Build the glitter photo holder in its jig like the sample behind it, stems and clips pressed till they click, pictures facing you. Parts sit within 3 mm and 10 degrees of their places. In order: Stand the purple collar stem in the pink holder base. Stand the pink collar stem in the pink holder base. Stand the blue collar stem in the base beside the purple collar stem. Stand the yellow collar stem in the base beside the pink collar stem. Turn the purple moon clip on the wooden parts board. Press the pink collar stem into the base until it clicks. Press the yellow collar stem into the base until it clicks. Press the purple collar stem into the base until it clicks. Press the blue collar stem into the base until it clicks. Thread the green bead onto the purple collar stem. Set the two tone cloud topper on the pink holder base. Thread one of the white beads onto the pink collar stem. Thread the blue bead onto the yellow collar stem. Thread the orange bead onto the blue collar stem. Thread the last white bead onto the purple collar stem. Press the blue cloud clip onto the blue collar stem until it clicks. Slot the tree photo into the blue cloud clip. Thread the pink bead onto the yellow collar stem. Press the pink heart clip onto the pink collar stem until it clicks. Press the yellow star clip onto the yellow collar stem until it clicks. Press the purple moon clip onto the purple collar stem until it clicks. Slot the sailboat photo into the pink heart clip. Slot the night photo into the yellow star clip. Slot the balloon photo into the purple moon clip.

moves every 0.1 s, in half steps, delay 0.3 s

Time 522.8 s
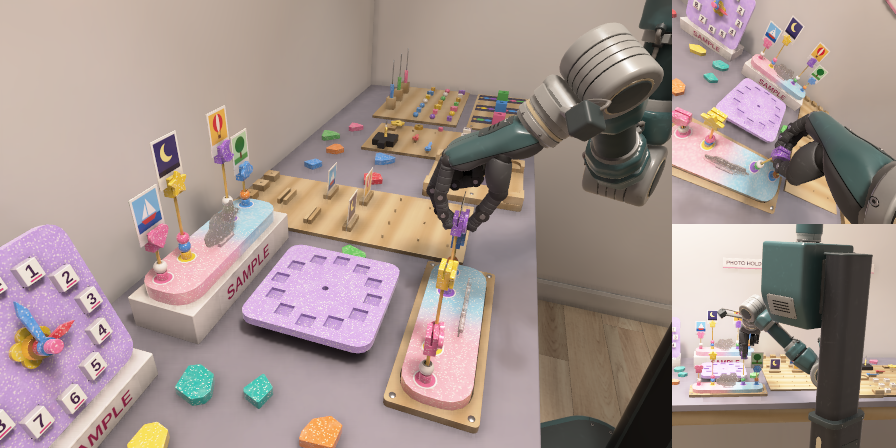C531 R537573372493600499407494537012t515533624i524560625m506561624r490543556l478542551e611573413

R500532500t506536482i496479492m500482492
R500532500t506538481i495479491m499481491
Rt506537481
Rt506536482m499482491
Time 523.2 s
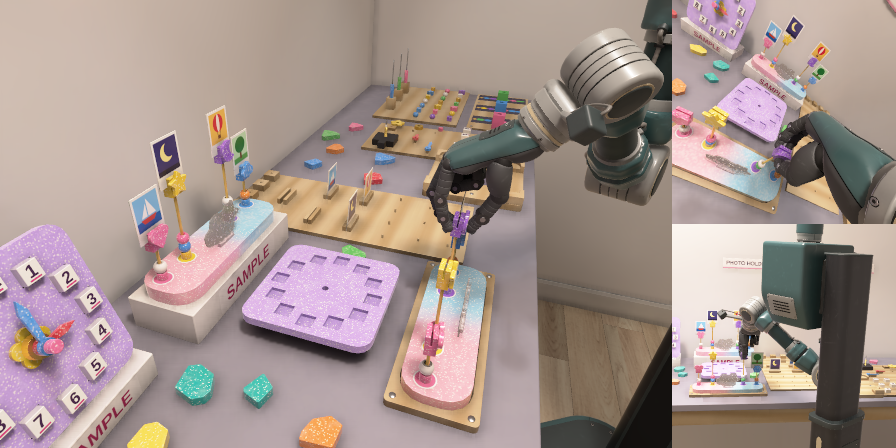C531 R538573372493600499407494537011t515534623i525560625m506561624r490543556l478542551e612573414

hold
R500522502t507537481i497478490m502481491
R500510502
R500504502
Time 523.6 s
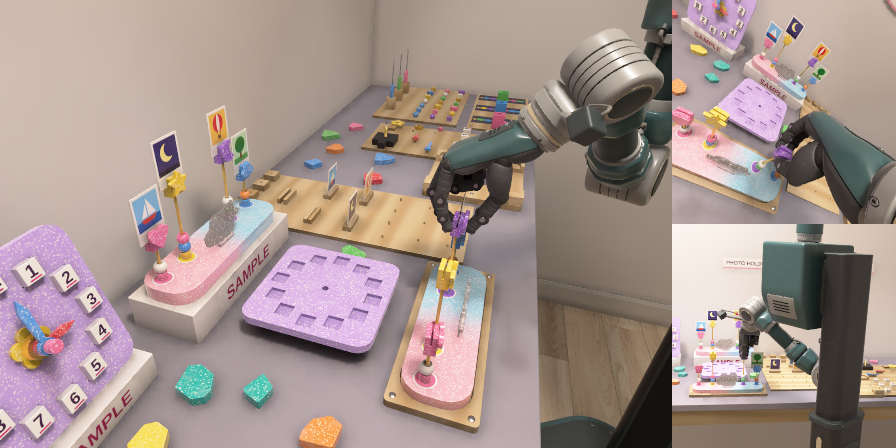C531 R538574371493600499407494537011t514535623i523561625m502561624r490543556l478542551e611573414

R503498504t507538480
R503496504
hold
Rt506538480m505484492
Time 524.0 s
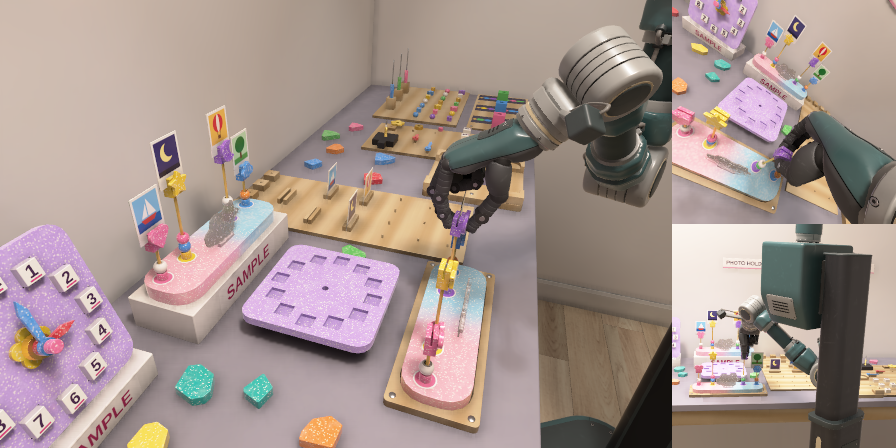C531 R537573371494600499407495537011t513534623i516561625m501560624r490543556l478542551e611573413

hold
Rt504534483i505480492m503486493
Rt502527489i504484495m500489495r500500499l500501499
R502496498t499520493i503488496m499493496
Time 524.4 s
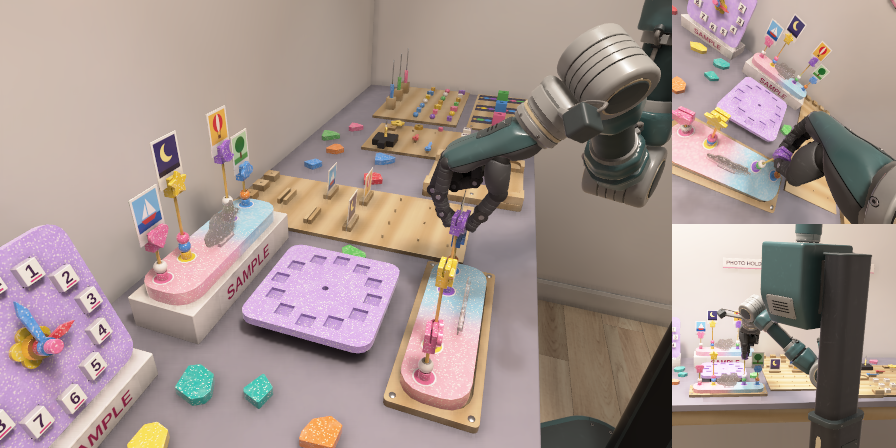C531 R537573372495600499407496537011t514534623i516561625m502559624r490543556l478542551e611573413

R501494496500500500500t498512496i500492497m499496498
R501492496t498509498i500493498m499497499
R502492498t499506498i499494498m500498499
R504492497t499505499i499495499m500499499r500500501l501499501
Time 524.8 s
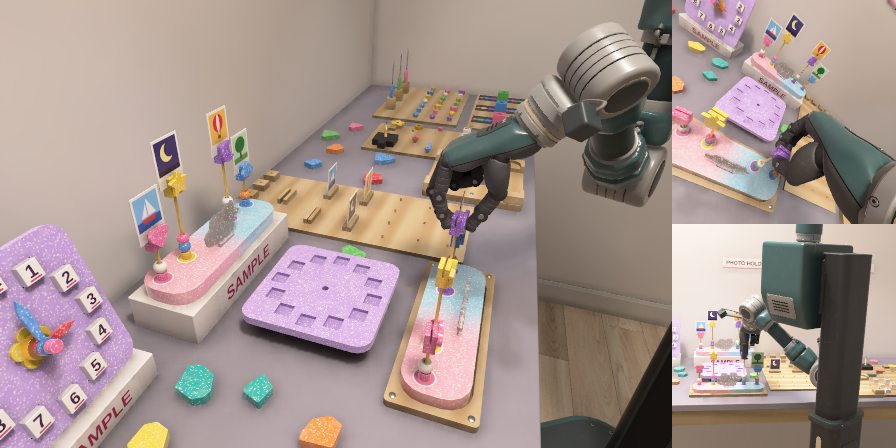C531 R538573372495600500407496537012t517533623i523561626m506560625r490543555l478542550e611573413

Rt500504499i499496499r500499502l501499502
Rt500503499i500497499r500499503l501499503
R502496500t501503499m500499500r500499503l501499503
Rm500500501r500499503l501499503
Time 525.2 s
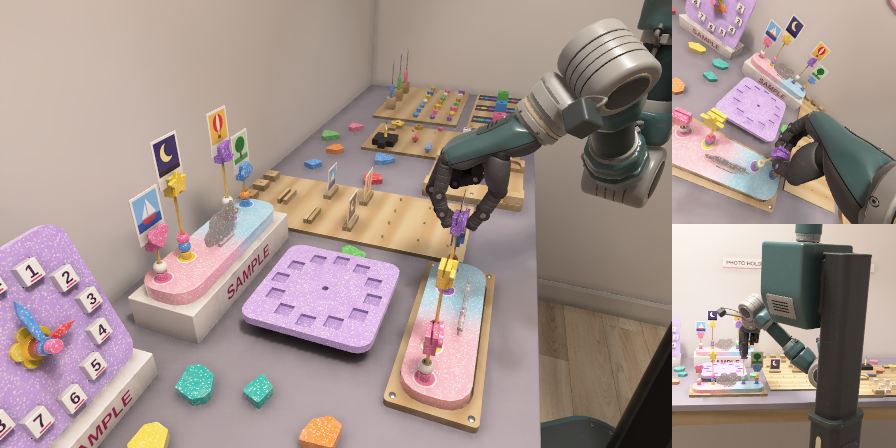C531 R537572372495600500407496537014t516532624i524561626m506561625r490543555l478542550e610573412

Rr500499503
Rt500503500r500499503l500499502
Rt500502500l500499502
Rm500500499r500500502
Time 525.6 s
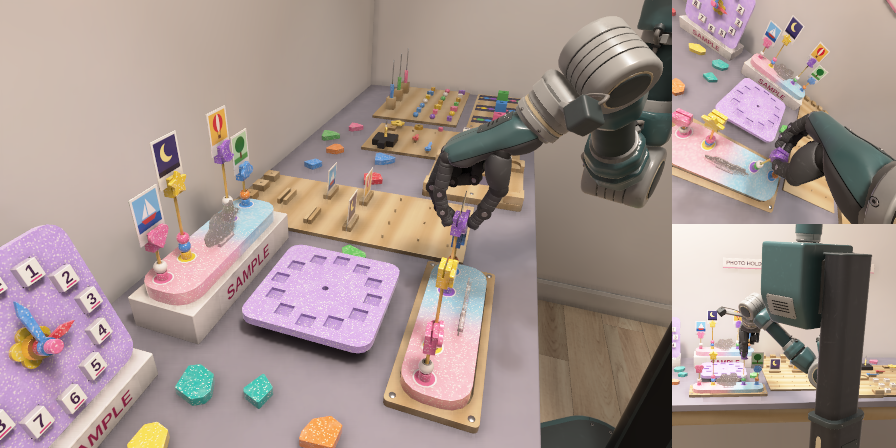C531 R537571372495600499407496537015t516531624i524561626m506561625r490542559l479541554e610573412

Ri500498500r500500501
Rt500501500i500499500m500501500
R504496497t500499500i500501500r500500499l500500499
R504494497m500501501
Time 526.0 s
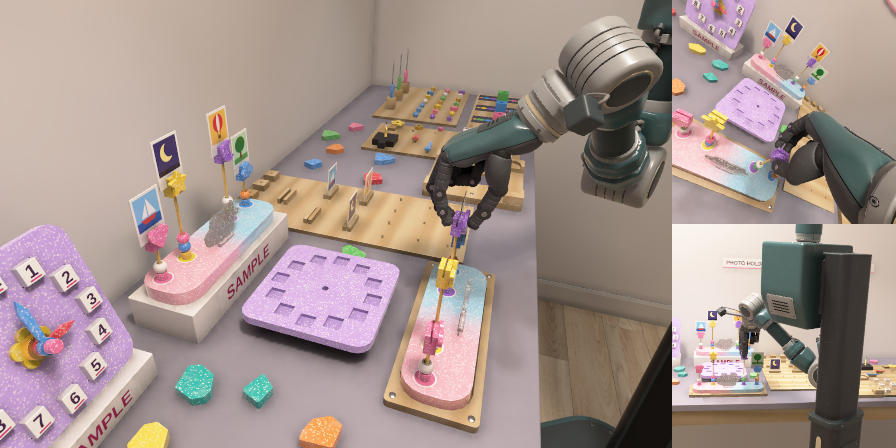C531 R537571372495600500407496537016t516530625i524561626m506561625r490541562l479539557e610573412

R502492498t500498500i500502500m500502501
R502492500i500502500m500502500
R502490500m500502500e488500502
R504476499i500502500r500500502l500500502e470498503
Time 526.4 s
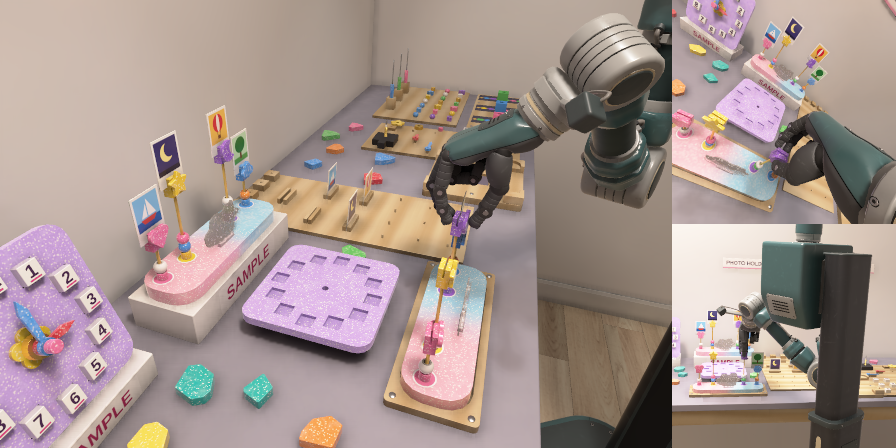C531 R537570372495600499407496537018t516530625i524563626m506563626r490541562l478539556e610573411

R500460502m500501500e461496497
R487470529r500500502e469496509
R470490560r500500502l501500502e480500538
R458508585500498500500t499501500e484500572
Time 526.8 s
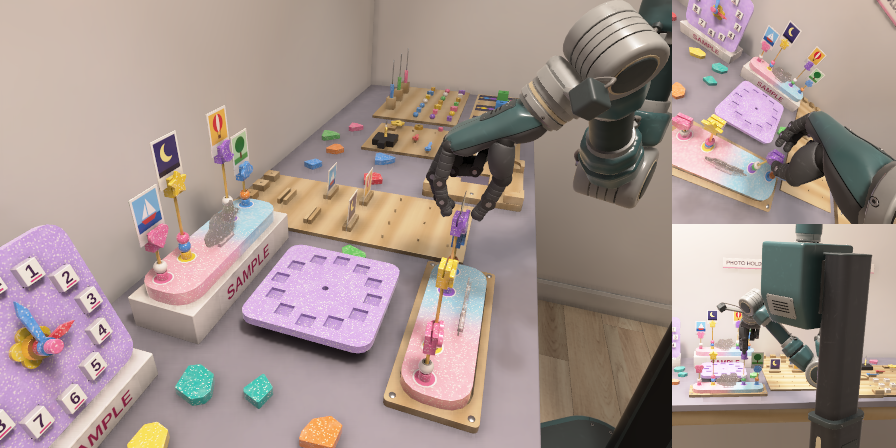C531 R538567372495600499407495537022t516528625i524565626m506565626r490541563l478539557e606573411

R452516596500498502500i500499500r500500502e492498583
R451520600502498502500
R450522598502498502500
R452522596e514492556
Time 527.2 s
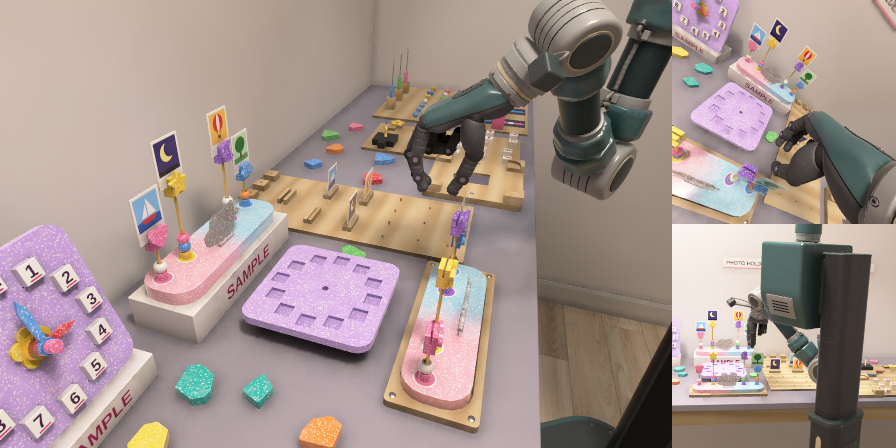C531 R530565385495600499407496536022t515529625i524565626m506565626r490541565l479539559e601573419

R450524596500498502500e515492550
R450524598
R450526598
R452526596502498502500
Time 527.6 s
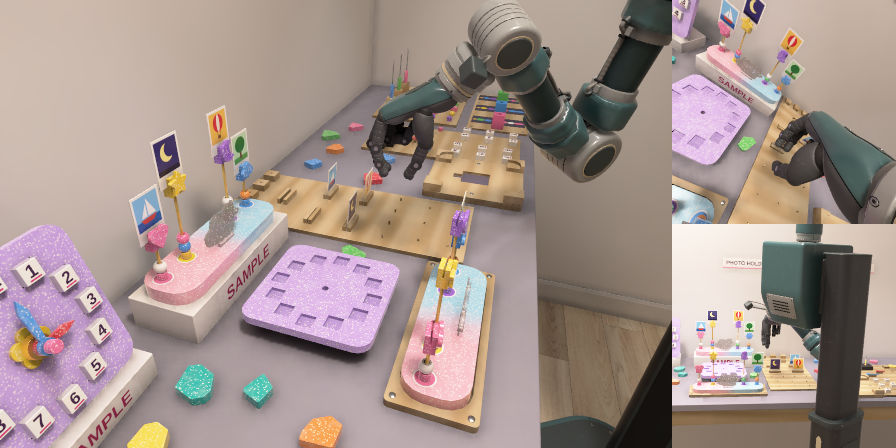C531 R519570406495600500407495535021t515529625i524565626m506565626r490541566l479539559e602571433

R452526596
R452526594
R453528591500498502500
R459526578501498504500
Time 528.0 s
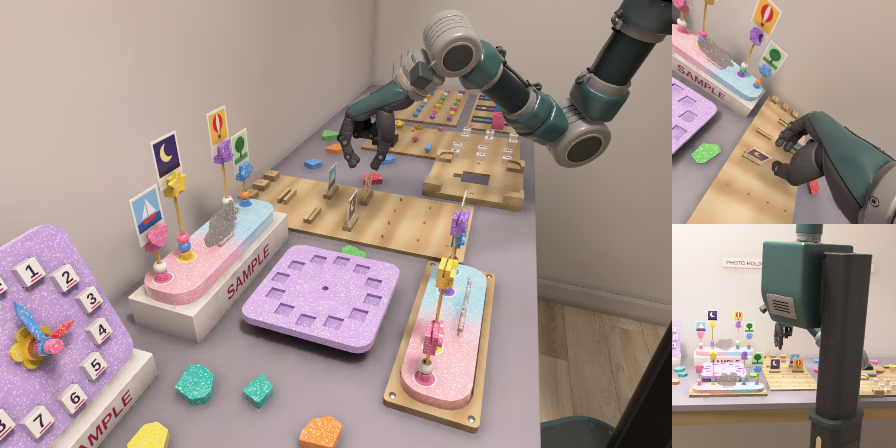C531 R508577427495600500406495534021t515529625i524565626m506565626r490541566l479539559e603569443

R469522564
R480516546
R485512533
R490510522
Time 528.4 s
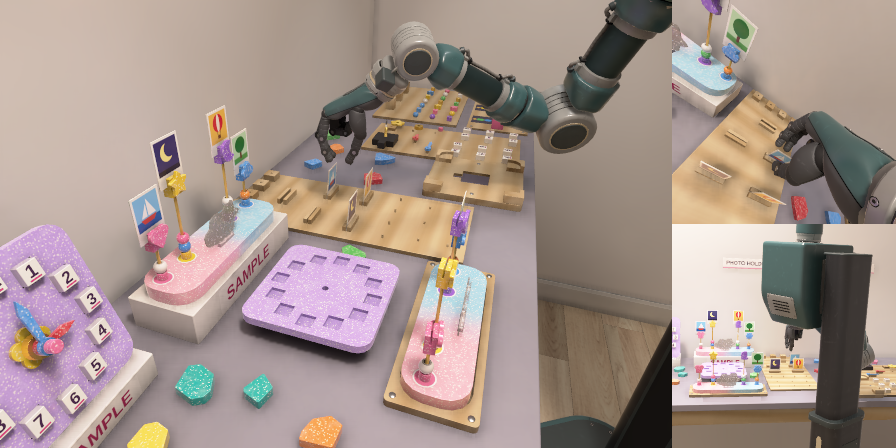C531 R498583446494600500406494533021t515529625i524565626m506565626r490541566l479539559e601565452

R492510514
hold
hold
hold
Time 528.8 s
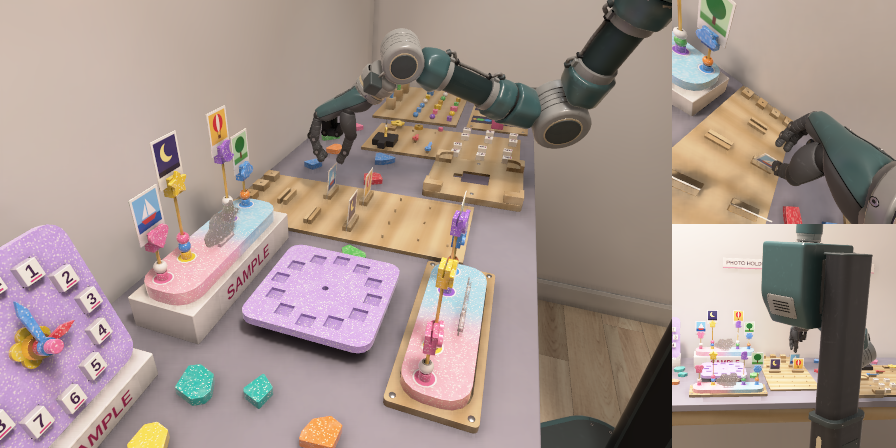C531 R495586453493600500406494533021t515529625i524565626m506565626r490541566l479539559e600564454

R504498499
hold
hold
hold
hold
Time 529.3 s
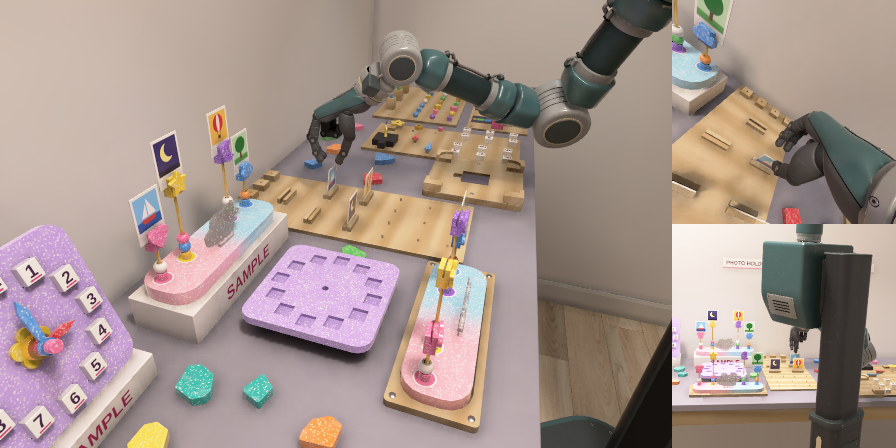C531 R495586453493600500406493533021t515529625i524565626m506565626r490541566l479539559e600564455

R502508502
R505520503
R505528503
R504528501
R504522499
R504512497
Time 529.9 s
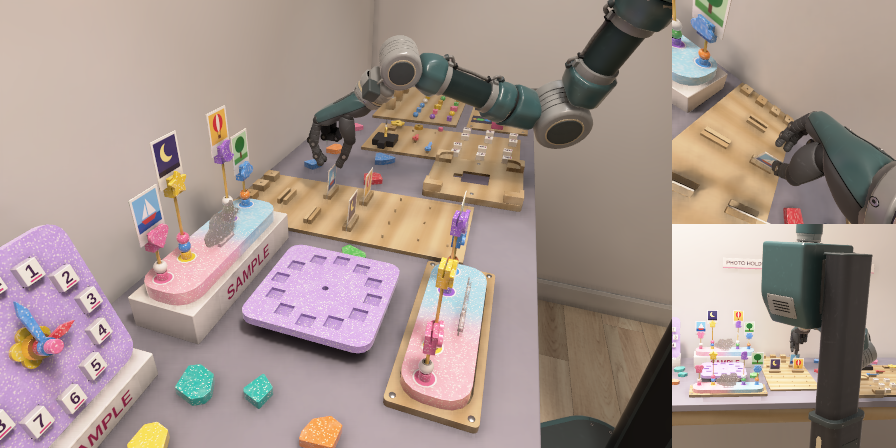C531 R495589454493600500406494533021t515529625i524565626m506565626r490541566l479539559e601564455

R502504498
hold
hold
hold
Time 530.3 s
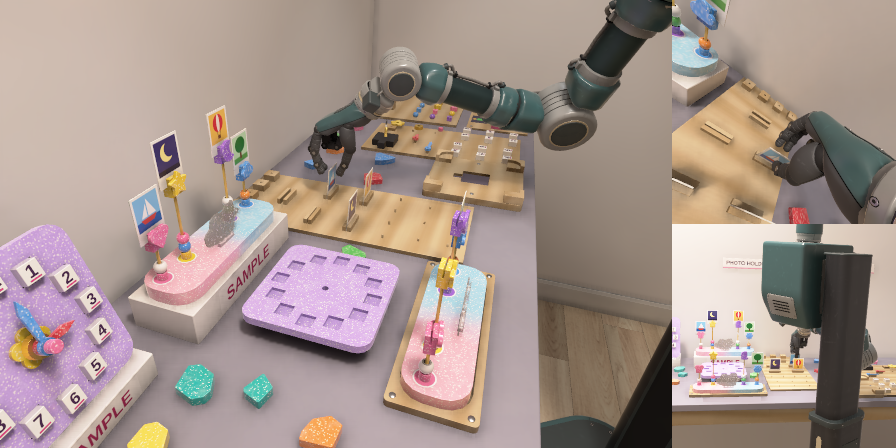C531 R495593454493600500406493533021t515529625i524565626m506565626r490541566l479539559e602565454

Rt500506500i500492500m500494500
hold
Rt500506499i499492499m500494499
Rt500506499i499492499m500494499
Rt500505500m500495500
